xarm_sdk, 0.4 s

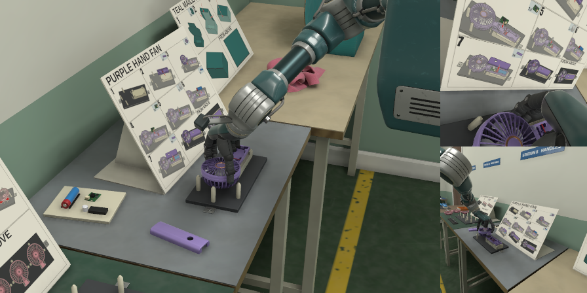R 473 -209 70, 0 0 -100, 74 -67 0, 83, tips 15 -3 124, 24 95 125, 6 96 126, -10 43 56, -22 42 51. Base. Camera -3 941 783, 34 -82 -47, -92 -39 1
arm.set_servo_cartesian([473.0, -209.1, 69.5, 179.8, -0.1, 48.1])
arm.set_gripper_position(737)
arm.move_thumb(15.1, -2.6, 124.5)
arm.move_index(23.8, 95.4, 125.3)
arm.move_middle(6.1, 95.8, 125.5)
arm.move_ring(-10.3, 42.9, 55.7)
arm.move_little(-22.0, 41.9, 50.6)
base.move(0.0, 0.0, 0.0)

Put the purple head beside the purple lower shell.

arm.set_servo_cartesian([472.9, -208.7, 60.6, 179.8, 0.2, 48.1])
arm.set_gripper_position(608)
arm.move_thumb(15.9, 14.7, 125.6)
arm.move_index(22.8, 85.0, 126.3)
arm.move_middle(6.2, 86.5, 125.4)
arm.move_ring(-10.6, 43.2, 55.6)
arm.move_little(-21.3, 41.1, 51.2)
base.move(0.0, -0.2, 0.0)
